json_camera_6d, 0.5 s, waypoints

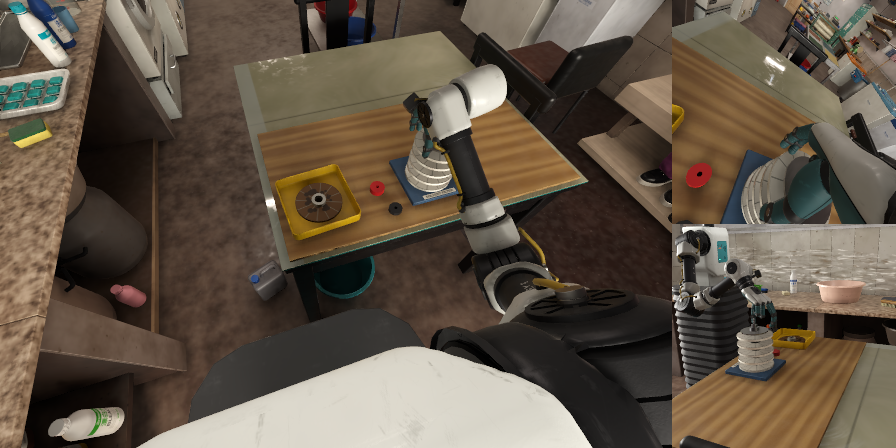R 209 -209 697, -1 51 86, -11 -86 51, 78, tips 15 0 125, 24 93 126, 6 92 125, -10 40 65, -22 39 59. Base. Camera 670, 1 -51 -86
{"arm": {"position": [0.209, -0.209, 0.697], "rotation": [-0.994, 0.088, -0.062, -0.107, -0.856, 0.506], "gripper": 0.078, "thumb": [0.015, 0.000, 0.125], "index": [0.024, 0.093, 0.126], "middle": [0.006, 0.092, 0.125], "ring": [-0.010, 0.040, 0.065], "little": [-0.022, 0.039, 0.059]}, "base": [0.000, 0.000, 0.000]}

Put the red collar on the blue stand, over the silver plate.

{"arm": {"position": [0.121, -0.125, 0.786], "rotation": [-0.999, -0.032, 0.020, 0.038, -0.859, 0.511], "gripper": 0.077, "thumb": [0.016, 0.000, 0.125], "index": [0.024, 0.094, 0.126], "middle": [0.006, 0.093, 0.125], "ring": [-0.010, 0.041, 0.066], "little": [-0.021, 0.039, 0.059]}, "base": [0.000, 0.000, 0.000]}
